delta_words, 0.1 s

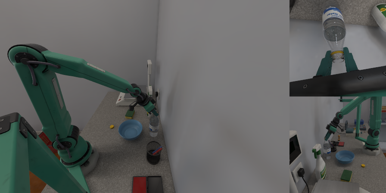R 63 398 470, 52 83 22, -40 0 92, 27. Camera 610, 0 51 86, 100 0 0

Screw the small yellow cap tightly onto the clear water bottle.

R left 21 up 1 near 1 ccw 1 close 11
